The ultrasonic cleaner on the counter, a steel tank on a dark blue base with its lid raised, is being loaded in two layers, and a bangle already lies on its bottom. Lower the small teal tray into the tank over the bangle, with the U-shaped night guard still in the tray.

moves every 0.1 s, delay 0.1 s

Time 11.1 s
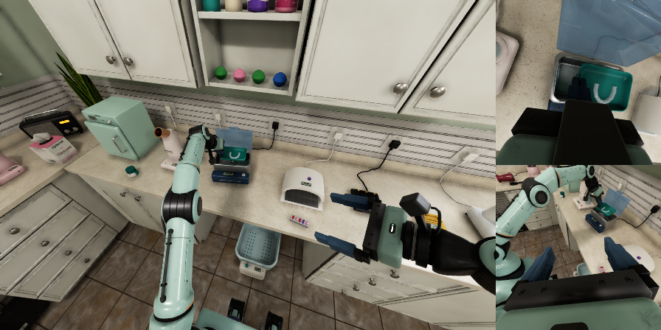C546 R543590295432546557555481581094e572573188 L467645414524583551597479488003e455602309

L501525504500500500500
L501526502498500500500
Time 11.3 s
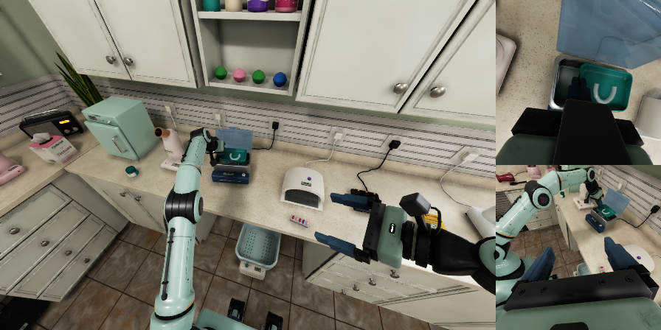C546 R543590295432546557555481581094e572573188 L467649415524582552597480487003e455605310

L501527500497500500500
L500526500497500500500
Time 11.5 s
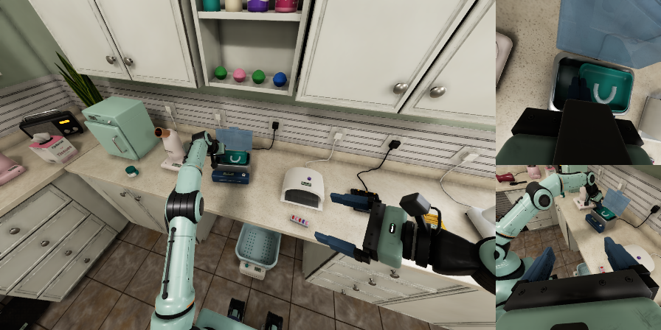C546 R543590295432546557555481581094e572573188 L467654416524583550597480488003e455606311

L499523500497500500500
L500520500
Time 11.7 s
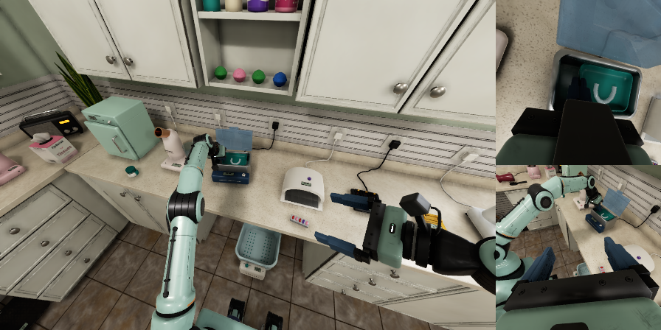C546 R543590295432546557555481581094e572573188 L467658415524584549597480488003e455608312

L500514500498500500500
L500510500
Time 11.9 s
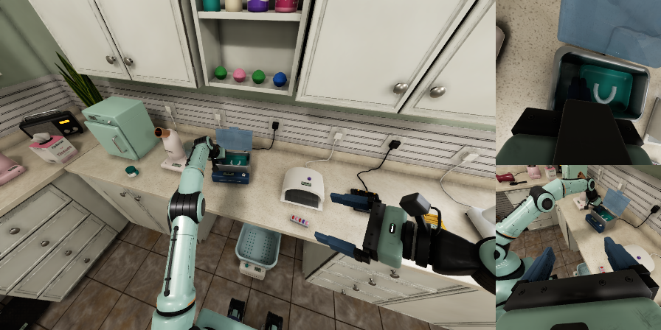C546 R543590295432546557555481581094e572573188 L467661416524585548597479488003e455610313

hold
L500502500
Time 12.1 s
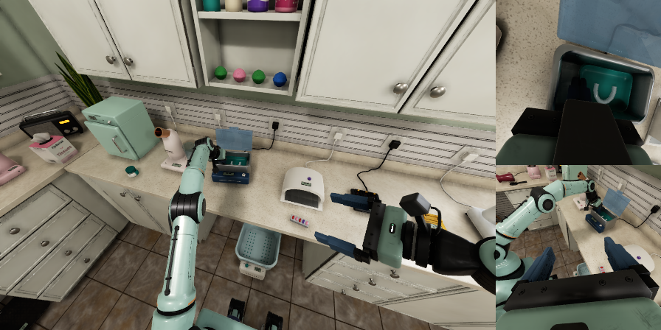C546 R543590295432546557555481581094e572573188 L467663416524585547597479489003e455611313

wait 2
L500500500500500500510
L500499500
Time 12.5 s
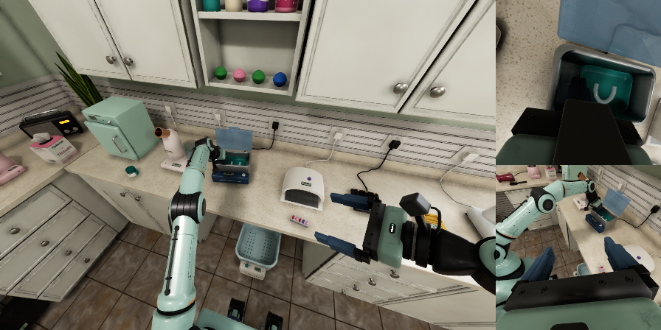C546 R543590295432546557555481581094e572573188 L467664416524585547597479489003e455611313

L498494497
L496487493
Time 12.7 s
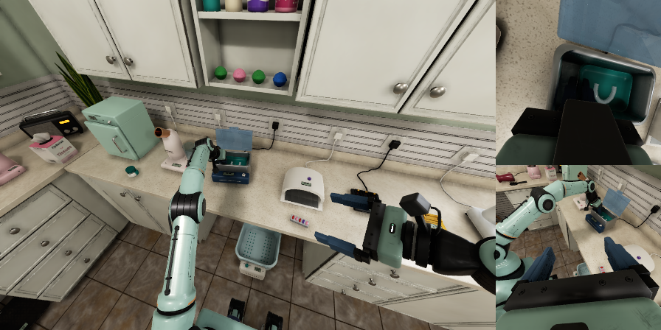C546 R543590295432546557555481581094e572573188 L467664416524585547597479489013e455611313

L493477487
L492468482e498467482
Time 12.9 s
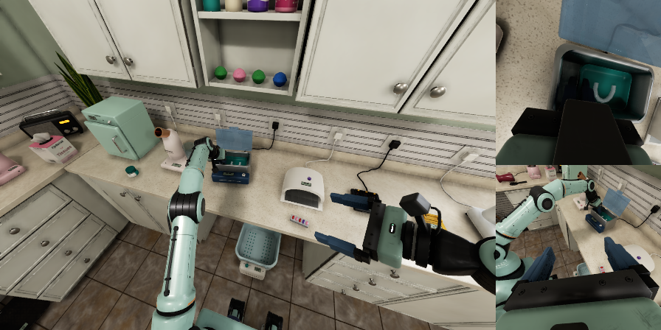C546 R543590295432546557555481581094e572573188 L467662415524585547597479489013e455609312

L489456475e496460476
L487448471e494457471
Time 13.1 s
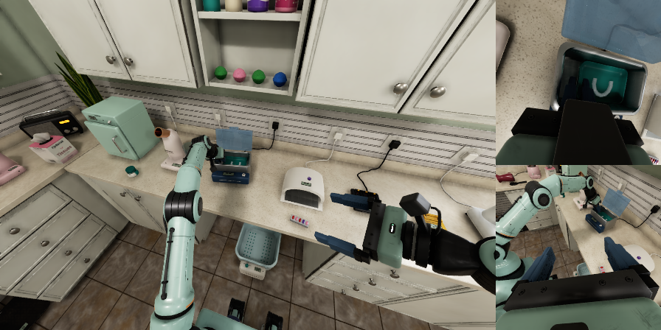C546 R543590295432546557555481581094e572573188 L465657412524585547597479488013e454604309

L486442469e491460469
L486441470
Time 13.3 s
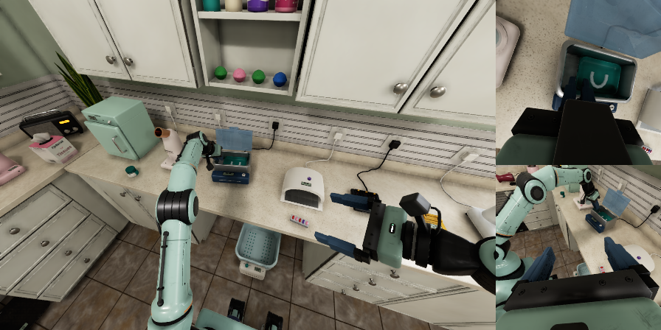C546 R543590295432546557555481581094e572573188 L463648407524585547597479488013e453596305

L489449475
L491459480
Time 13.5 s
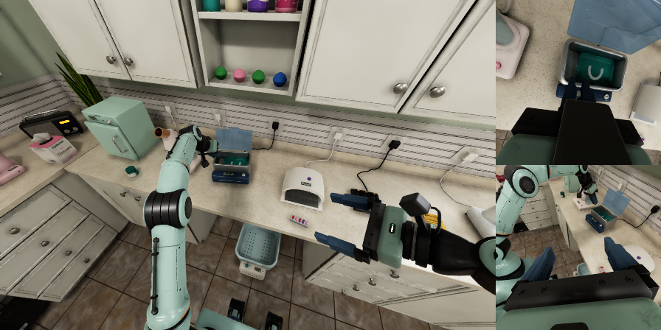C546 R543590295432546557555481581094e572573188 L461638402524585548597479488013e452589299

L495476488
hold
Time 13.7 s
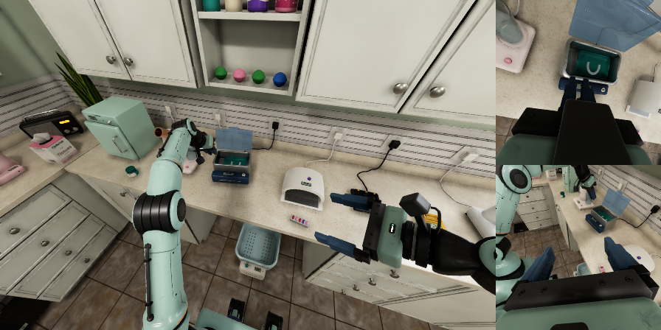C546 R543590295432546557555481581094e572573188 L459630398524585547597479488013e450586296

hold
hold
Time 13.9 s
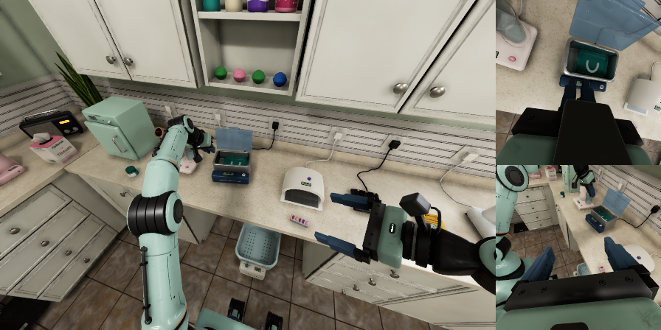C546 R543590295432546557555481581094e572573188 L458627397524585547597479489013e450585295

L500500500
hold
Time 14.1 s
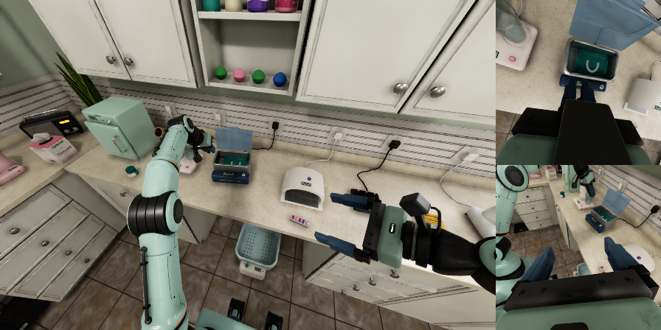C546 R543590295432546557555481581094e572573188 L458627397524585547597479489013e450585295

hold
hold
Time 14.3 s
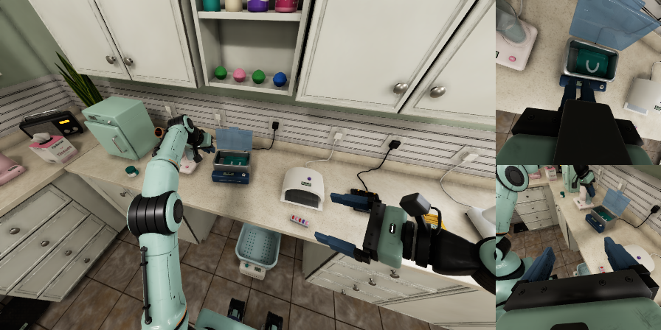C546 R543590295432546557555481581094e572573188 L458627397524585547597479489013e450585295

hold
hold
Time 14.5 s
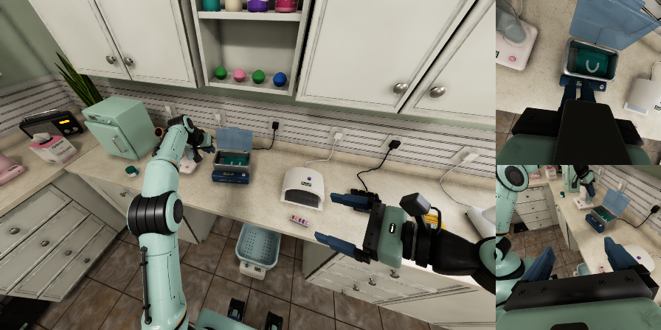C546 R543590295432546557555481581094e572573188 L458627397524585547597479489013e450585295

hold
hold
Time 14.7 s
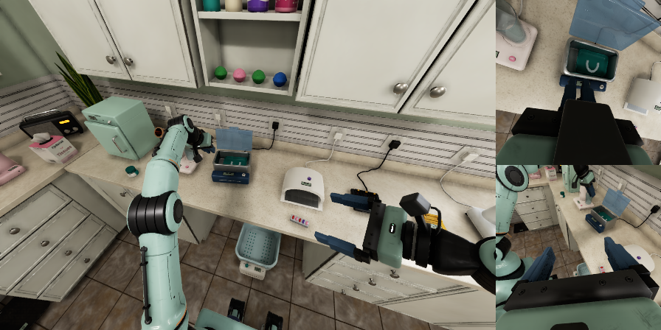C546 R543590295432546557555481581094e572573188 L458627396524585547597479489013e450585295

done
